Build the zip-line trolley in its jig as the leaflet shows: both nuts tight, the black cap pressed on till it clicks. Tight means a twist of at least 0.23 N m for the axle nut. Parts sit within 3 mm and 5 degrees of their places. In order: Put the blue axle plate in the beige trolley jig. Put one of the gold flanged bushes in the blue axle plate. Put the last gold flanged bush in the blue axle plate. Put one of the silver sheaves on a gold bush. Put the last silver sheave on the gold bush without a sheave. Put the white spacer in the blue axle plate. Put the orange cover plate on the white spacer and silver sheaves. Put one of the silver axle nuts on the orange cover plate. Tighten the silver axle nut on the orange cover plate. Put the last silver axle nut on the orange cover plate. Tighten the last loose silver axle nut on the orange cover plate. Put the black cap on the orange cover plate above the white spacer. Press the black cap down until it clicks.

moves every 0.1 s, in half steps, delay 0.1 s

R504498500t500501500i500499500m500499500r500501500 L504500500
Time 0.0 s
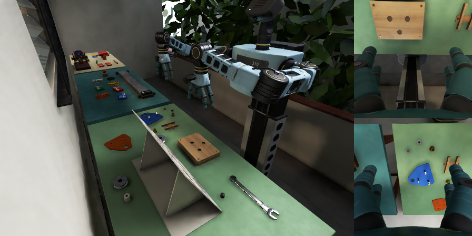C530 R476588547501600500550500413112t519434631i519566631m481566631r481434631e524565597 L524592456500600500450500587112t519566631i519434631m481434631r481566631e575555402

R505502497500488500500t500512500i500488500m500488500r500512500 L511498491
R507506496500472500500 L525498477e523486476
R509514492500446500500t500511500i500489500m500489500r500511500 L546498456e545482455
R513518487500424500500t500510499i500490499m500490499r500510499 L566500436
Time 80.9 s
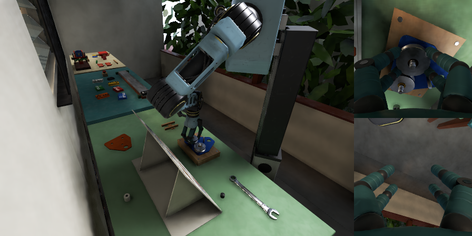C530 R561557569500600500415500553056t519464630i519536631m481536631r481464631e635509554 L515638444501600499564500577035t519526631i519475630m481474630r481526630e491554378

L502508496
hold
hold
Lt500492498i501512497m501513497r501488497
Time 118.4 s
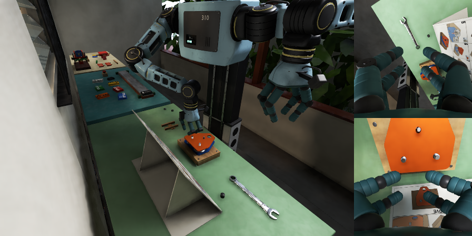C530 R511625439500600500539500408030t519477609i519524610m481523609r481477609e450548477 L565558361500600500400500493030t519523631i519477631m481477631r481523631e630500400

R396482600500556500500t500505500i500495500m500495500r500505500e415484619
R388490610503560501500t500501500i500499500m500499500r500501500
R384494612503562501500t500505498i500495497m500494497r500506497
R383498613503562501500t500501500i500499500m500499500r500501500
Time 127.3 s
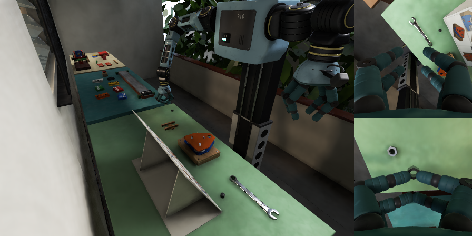C530 R475638547500600500411500454007t519490609i519512610m481506607r481494607e499521583 L580557362500600500401500514030t519523631i519477631m481477631r481523631e652500386

R556464357500454500500
R557468356499454498500e450528444
R558470358499454498500
R558472358498454501500
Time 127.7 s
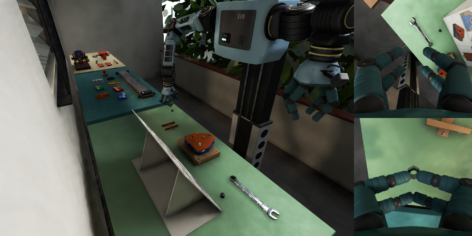C530 R484632523500600500426500432006t519490609i519512610m481506607r481494607e493524578 L580557361500600500401500514030t519523631i519477631m481477631r481523631e652500386

R558476358500456500500
R557478356498456501500
R559484355499456498500
R559490355499454498500
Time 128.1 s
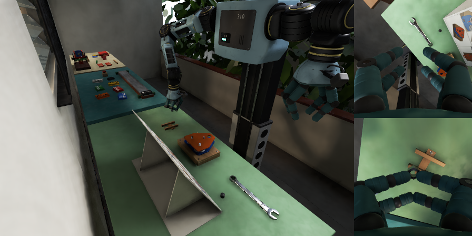C530 R493628498499600500447500415007t519490609i519512610m481506607r481494607e484531562 L580557361500600500401500514030t519523631i519477631m481477631r481523631e652500386

R559496355499454498500
R560502357498454501500
R560504357498456501500
R560506357498456501500
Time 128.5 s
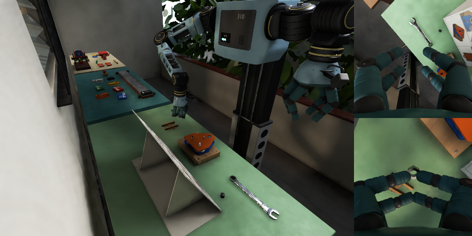C530 R502627473500600500471500404007t519490609i519512610m481506607r481494607e479539538 L580558361500600500401500514030t519523631i519477631m481477631r481523631e653500386

R560508357497456499500
R558510361497456499500
R553512371497458499500
R547514389497464499500
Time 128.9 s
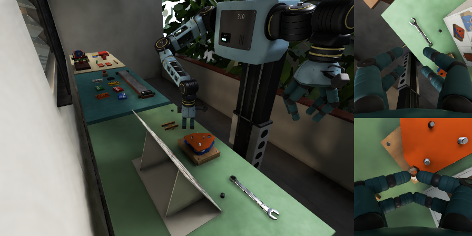C530 R511629448500600501497501400007t519490609i519512610m481506607r481494607e483544513 L580558361500600500401500514030t519523631i519477631m481477631r481523631e653500386

R536516412497470499500
R527518438497478499500
R516516461498486501500
hold
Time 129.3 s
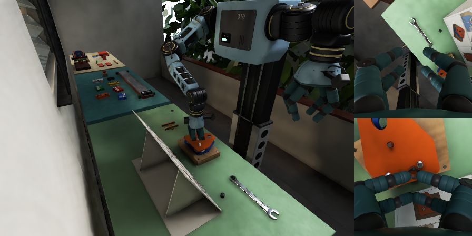C530 R518631431501600501516501401007t519490609i519512610m481506607r481494607e492546496 L580558361500600500401500514030t519523631i519477631m481477631r481523631e653500386

hold
hold
R499500503497500499500
Rt500504498i500491494
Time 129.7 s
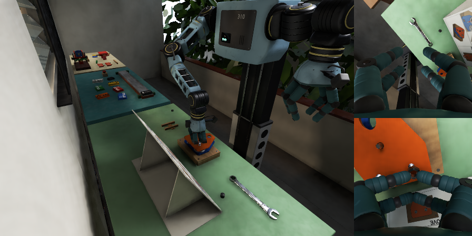C530 R519633429500600500519500402007t519490609i519512610m481506607r481494607e494546494 L580558361500600500401500514030t519523631i519477631m481477631r481523631e653500386

hold
hold
R500504504
R500508507
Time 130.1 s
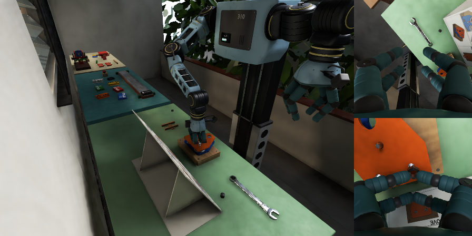C530 R519633429500600500519499402006t519489610i519512610m481506607r481494607e494546494 L580558361500600500401500514030t519523631i519477631m481477631r481523631e653500386

R500512507
R499512506
R499512503
R499512503
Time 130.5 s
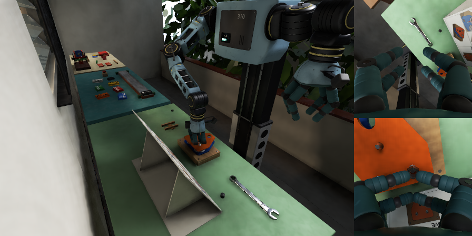C530 R519635429501600500519499402006t519489610i519512610m481506607r481494607e494547495 L580558361500600500401500514030t519523631i519477631m481477631r481523631e653500386

R499512503
R501510502
R501506502
hold
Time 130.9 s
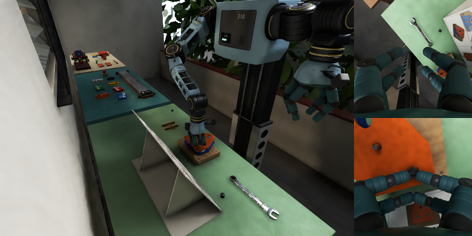C530 R519637429500600500519500402006t519489610i519512610m481506607r481494607e495548494 L580558361500600500401500514030t519523631i519477631m481477631r481523631e653500386

hold
R500504504500514500500t500506496i500491493m500495497r500505497
R502504506500528500500t500509493i500487489m500492493r500508493
R502504511500550500500m500491493r500509493
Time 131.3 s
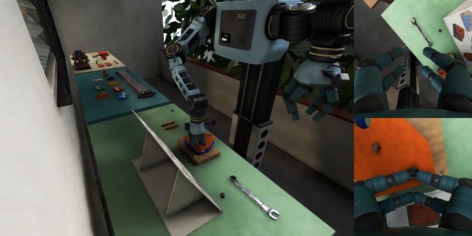C530 R519637429501600500515500401007t519489610i519511609m481506607r481494607e495548494 L580558361500600500401500514030t519523631i519477631m481477631r481523631e653500386

R503504515500572500500
R507504519500598500500
R511504521500620500500e506528527
R516502521500634500500e511534528
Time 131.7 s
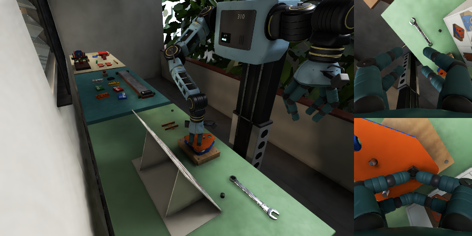C530 R519637431501600500472500404007t519489610i519512609m481505607r481495607e495550497 L580558361500600500401500514030t519523631i519477631m481477631r481523631e653500386

R519502519500640500500e517538527
R524502515500640500500
R526502512500640500500
R528502506500640500500
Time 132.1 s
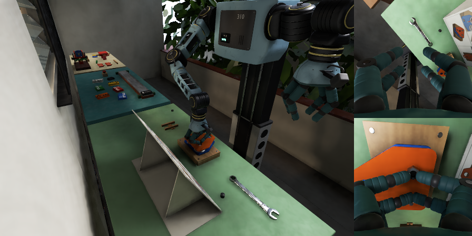C530 R521637434500600499411500454007t519489609i519512609m481505607r481495607e497555502 L580558361500600500401500514030t519523631i519477631m481477631r481523631e653500386

R527502502500642500500
R528502496500642500500
R525502491500642500500e548536505
R522502486500640500500e553536501
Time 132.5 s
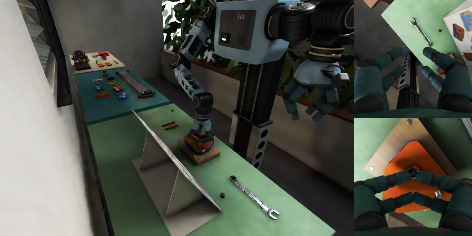C530 R525637434499600500406499534007t519490609i519512609m481505607r481495607e501561504 L580557361500600500401500514030t519523631i519477631m481477631r481523631e653500386

R520502483499640498500e550530496
R516502480499640498500e536516486
R512502478499640498500e522502479
R506502477499640498500e513494475
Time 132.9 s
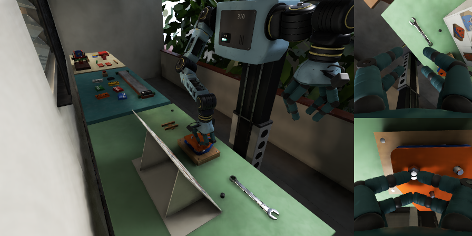C530 R528637432499600500461500592007t519490609i519513609m481505607r481495607e509566504 L580557361500600500401500514030t519523631i519477631m481477631r481523631e652500386

R502502477499642498500e514496477
R498502478499642498500e511494476
R493502478499640498500e508494478
R488502481499640498500e505494482
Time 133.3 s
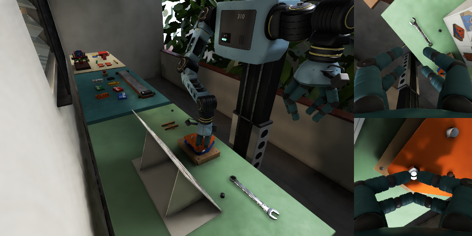C530 R527637428500600501541499591007t519490609i519513609m481505607r481495607e511565500 L580558361500600500401500514030t519523631i519477631m481477631r481523631e652500386

R486502485499640498500e503494486
R482502488500642500500e502496492
R481502493500642500500e498498497
R480502499498642501500e494498502
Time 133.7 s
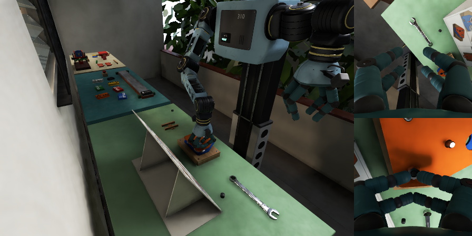C530 R524638426500600501595499532007t519490609i519513609m481505607r481495607e511564498 L580558361500600500401500514030t519523631i519477631m481477631r481523631e652500386

R481502503497642499500e495502508
R481502507497642499500
R481502512499640498500
R486502516500640500500
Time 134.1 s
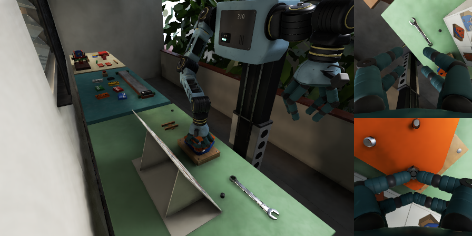C530 R521638426501600500588499452007t519489609i519512609m481505607r481495607e511564499 L580558361500600500401500514030t519523631i519477631m481477631r481523631e653500386

R488502518500634500500
R493502514500598500500
hold
hold
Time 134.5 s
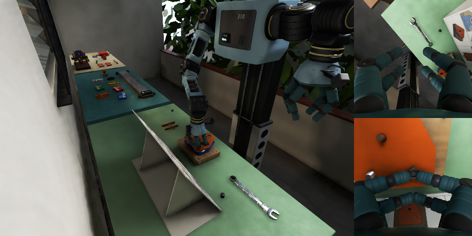C530 R519638428501600500538500408007t519489609i519512609m481505607r481495607e514568503 L580558361500600500401500514030t519523631i519477631m481477631r481523631e653500386

R501500502498506501500
hold
hold
hold
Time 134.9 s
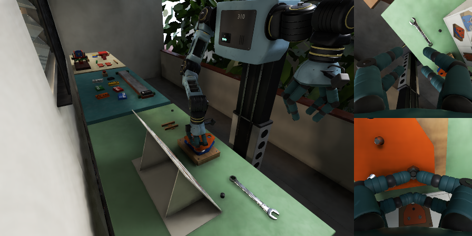C530 R519638429500600500534499406007t519489609i519512609m481505607r481495607e514568504 L580558361500600500401500514030t519523631i519477631m481477631r481523631e652500386

R502500499t500504497i500492495m500496497r500504497
R501500497500496500500t500499500i500500499m500499500r500499500
R504500495500478500500t500498500i500502500m500502500r500498500
R505500492500454500500t500496500i500505500m500504500r500496500
R510500489500418500500t500493500i500508500m500510500r500491500
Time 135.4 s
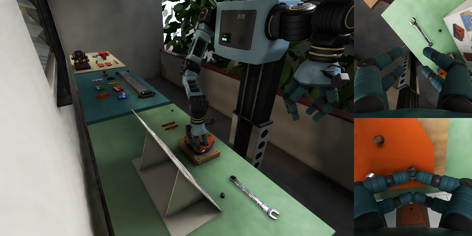C530 R519638428501600500540500408009t519488609i519512609m481507607r481493607e514568503 L580558361500600500401500514030t519523631i519477631m481477631r481523631e652500386

R513498487500386500500t500492500i500505500m500510501r500491501
R517498489500366500500r500492501
R521498491500358500500t500499500m500504501r500496501
R524498497500356500500t500502500m500502501r500498501
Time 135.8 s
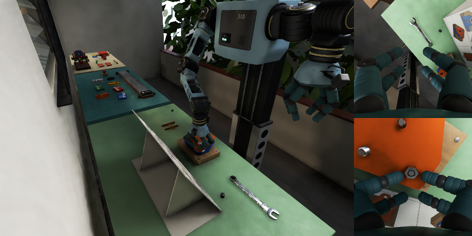C530 R521638425501600500588499452022t519480609i519518609m481516608r481484608e511565500 L580558361500600500401500514030t519523631i519477631m481477631r481523631e653500386

R524498501500356500500r500499501
R523500506500356500500
R521500510500358500500
R520500516500358500500
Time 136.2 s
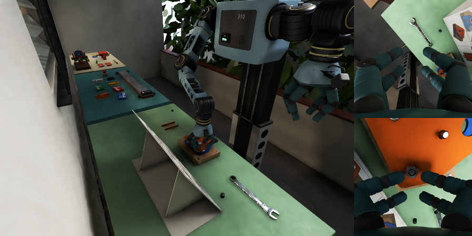C530 R525638425500600500594500534020t519482609i519518609m481517609r481483609e508561497 L580558361500600500401500514030t519523631i519477631m481477631r481523631e653500386

R517498520500356500500
R515498524500356500500
R509498525500356500500
R505500526500356500500
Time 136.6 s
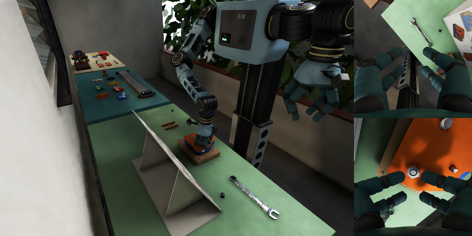C530 R528638428500600500537500593020t519482609i519518609m481517609r481482609e504557496 L580558361500600500401500514030t519523631i519477631m481477631r481523631e653500386

R500500526503356501500
R495498525503356501500
R490498525500356500500
R485498521500356500500
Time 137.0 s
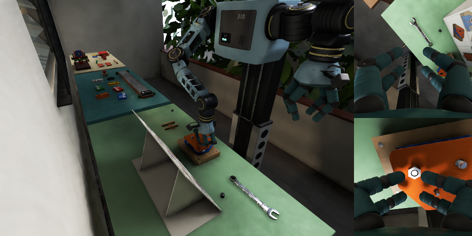C530 R528638432499600500455499589020t519482609i519518609m481517609r481482609e499553495 L580558361500600500401500514030t519523631i519477631m481477631r481523631e653500386

R483500518500356500500
R478500514502356499500
R478500510502356499500
R476498503500356500500
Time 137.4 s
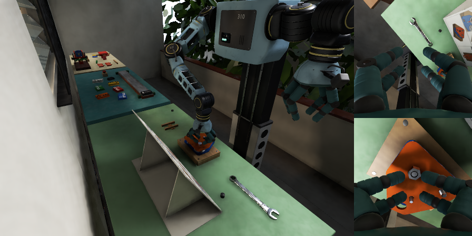C530 R525638434499600500403499525020t519482609i519518609m481517609r481482609e494547494 L580558361500600500401500514030t519523631i519477631m481477631r481523631e653500386

R477498498500356500500
R478498492500356500500
R482498490501356502500
R484500486501356502500
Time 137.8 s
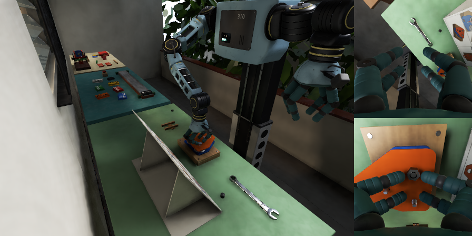C530 R521638434500600500417500444020t519482609i519518609m481517609r481482609e492542492 L580558361500600500401500514030t519523631i519477631m481477631r481523631e653500386

R486500483500356500500
R493500481500356500500
R497498481500364500500
R500498486500404500500
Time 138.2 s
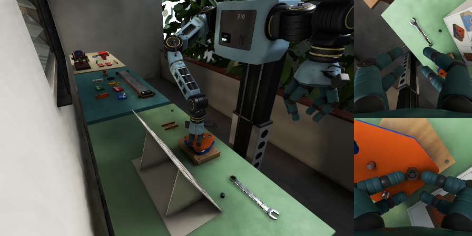C530 R519638430500600500487500401020t519482609i519518609m481517609r481482609e493539488 L580558361500600500401500514030t519523631i519477631m481477631r481523631e653500386

R500498493500448500500
hold
hold
hold
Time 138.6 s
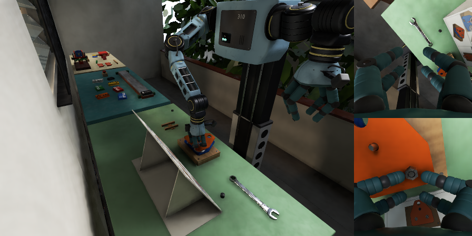C530 R519638429500600500520500402020t519482609i519518609m481517609r481482609e495538486 L580558361500600500401500514030t519523631i519477631m481477631r481523631e653500386

hold
Rt500505500i500495500m500495500r500505500
hold
Rt500505500m500495500r500505500
Ri500495500m500495500r500505500
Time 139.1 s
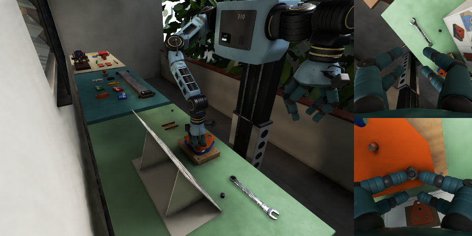C530 R519638429500600500519500402013t519486609i519515609m481514609r481486609e495538486 L580558361500600500401500514030t519523631i519477631m481477631r481523631e653500386

Rt500499500i500495500m500495500r500505500
Ri500495500m500495500r500505500
Ri500495500m500495500r500505500
Ri500501500m500495500r500505500
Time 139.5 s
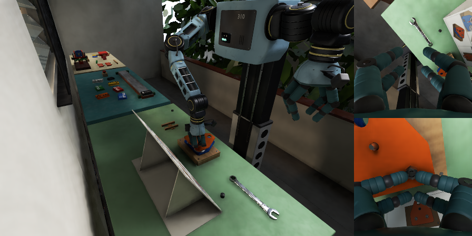C530 R519638429500600500519500402008t519486609i519510609m481509609r481491609e495538486 L580558361500600500401500514030t519523631i519477631m481477631r481523631e653500386

Rt500502499i500498498m500498498r500502498
Rt500506497i500493495m500495495r500506495
R500500504t500509494i500488491m500490490r500510490
Ri500487490r500510491
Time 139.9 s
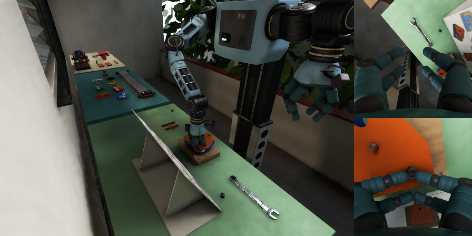C530 R519638429500600500519500402008t519486609i519510609m481506608r481494608e495538486 L580558361500600500401500514030t519523631i519477631m481477631r481523631e653500386

R502500506498512501500
R499500510498534501500m500491493r500509493
R501500516500566500500
R504500521500598500500
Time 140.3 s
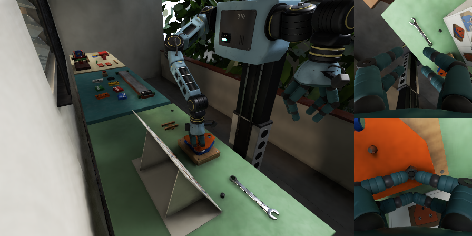C530 R519638429500600499508499400008t519486609i519510609m481505607r481495607e494538487 L580558361500600500401500514030t519523631i519477631m481477631r481523631e653500386

R506500525500624500500e491518523
R511500524500636500500
R515500524499642498500
R520500520499642498500
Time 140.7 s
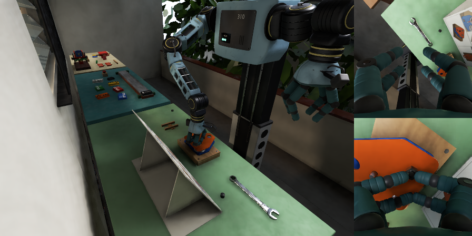C530 R519638432500600500442500419007t519487608i519510609m481505607r481495607e492540490 L580558361500600500401500514030t519523631i519477631m481477631r481523631e653500386

R524500515500644500500
R526500512500642500500
R529500505500642500500
R529500500499642498500
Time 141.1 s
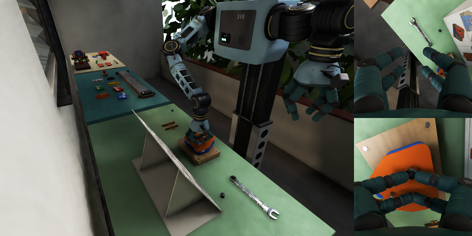C530 R522638435499600500401499489007t519487608i519510609m481505607r481495607e492544493 L580558361500600500401500514030t519523631i519477631m481477631r481523631e653500386

R530500495499642498500
R527500490499642498500
R524500485500642500500
R520500480500642500500
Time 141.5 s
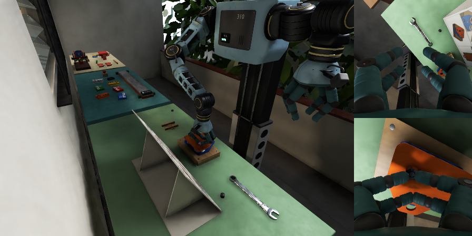C530 R526638434499600500426499567007t519487608i519510609m481505607r481495607e495549495 L580557361500600500401500514030t519523631i519477631m481477631r481523631e653500386

R516500478500644500500
R510500475499644498500
R505500475499642498500
R500500474497642499500
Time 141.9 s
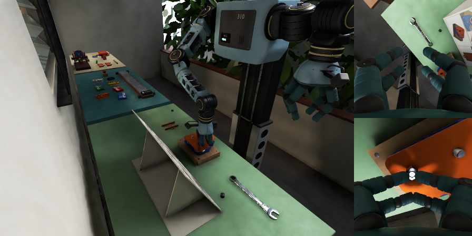C530 R528638430500600501501499600007t519487608i519510609m481505607r481495607e500554495 L580557361500600500401500514030t519523631i519477631m481477631r481523631e653500386

R494500475498642501500
R490500478498642501500
R485500481498642501500
R480500484497642499500
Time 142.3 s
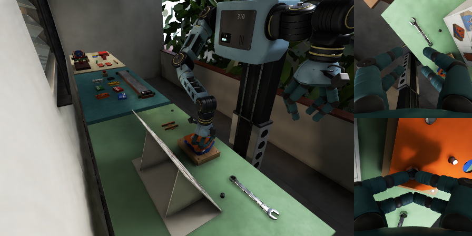C530 R527638427500600501574499567007t519487608i519510609m481505607r481495607e505558495 L580557361500600500401500514030t519523631i519477631m481477631r481523631e652500386

R479500490497642499500
R477500494499642498500
R477500501500644500500
R477500505500644500500
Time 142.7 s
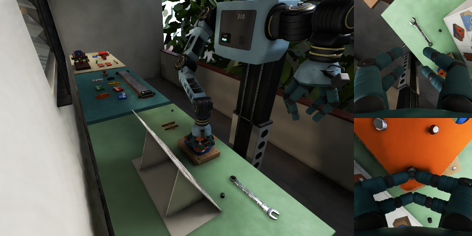C530 R523638425501600500599499490007t519487608i519510609m481505607r481495607e508562497 L580558361500600500401500514030t519523631i519477631m481477631r481523631e652500386

R479500511498644501500
R482500516498642501500e527528528
R486500516500618500500e527526523
R493500512500574500500e519516514
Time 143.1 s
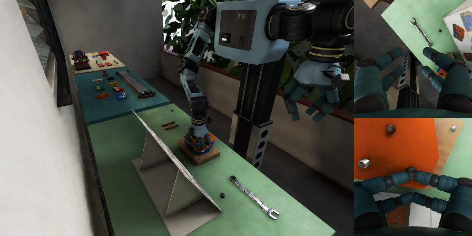C530 R520638427501600500559499420007t519487608i519510609m481505607r481495607e511566501 L580558361500600500401500514030t519523631i519477631m481477631r481523631e653500386

R497500507
hold
hold
hold
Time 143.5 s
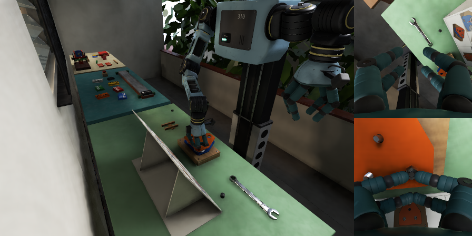C530 R519638428501600500540499408007t519487608i519510609m481505607r481495607e514568503 L580558361500600500401500514030t519523631i519477631m481477631r481523631e653500386

Rt500506497i500490492m500493495r500507495
Rt500502499i500496497m500498498r500502498
Rt500499500i500501500m500501500r500499500
Rt500496500i500503500m500503500r500497500
Rt500494500i500506500m500505500r500495500
Ri500509500m500510500r500490500
Rt500498500i500506500m500509501r500491501
Rr500493501
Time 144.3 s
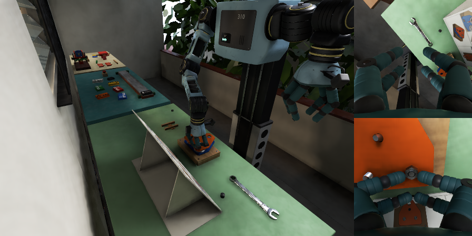C530 R519638428501600500540499408017t519482608i519515609m481511607r481489608e514568503 L580558361500600500401500514030t519523631i519477631m481477631r481523631e652500386

R502498503500496500500m500504501
R503498501500478500500t500501501m500502501r500498501
R504498495500452500500
R511498491500416500500
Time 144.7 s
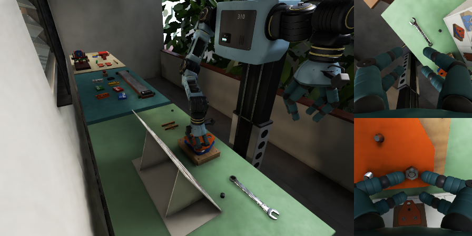C530 R519638428501600500543500410020t519482608i519518609m481517608r481483609e513568503 L580558361500600500401500514030t519523631i519477631m481477631r481523631e653500386

R514498489500386500500
R520498490500368500500
R522498493500362500500
R522498498500358500500
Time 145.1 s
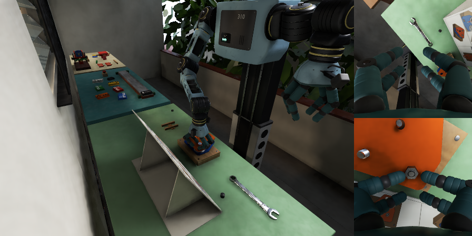C530 R521638426501600500586499449020t519482609i519518609m481518609r481482609e511564499 L580558361500600500401500514030t519523631i519477631m481477631r481523631e653500386

R523498502500358500500
R523500506500358500500
R522500512500358500500
R520500516500358500500
